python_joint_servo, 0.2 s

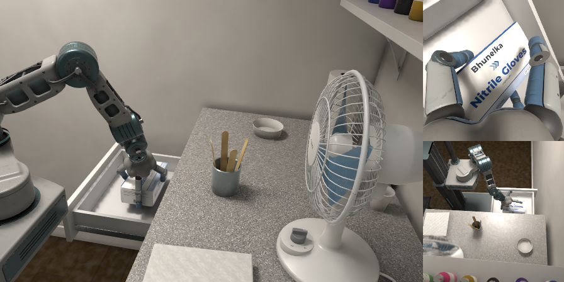R joints -44 106 58 102 -27 9 26, 505 -181 100, 47 7 -88, 14 -99 0, 115, tips 0 -65 157, 98 0 156, 0 68 158, -112 0 147. Torso joints 577. Camera -472 -535 844, 87 10 -49, 15 -99 7
arm.servo_j([-0.764, 1.853, 1.016, 1.777, -0.469, 0.151, 0.456])
arm.gripper.move(0.115)
arm.move_thumb(0.000, -0.065, 0.157)
arm.move_index(0.098, 0.000, 0.156)
arm.move_middle(0.000, 0.068, 0.158)
arm.move_ring(-0.112, 0.000, 0.147)
torso.move(0.577)

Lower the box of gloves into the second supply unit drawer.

arm.servo_j([-0.738, 1.829, 1.104, 1.739, -0.459, 0.106, 0.433])
arm.gripper.move(0.100)
arm.move_thumb(0.000, -0.045, 0.155)
arm.move_middle(0.000, 0.036, 0.155)
arm.move_ring(-0.106, 0.000, 0.151)
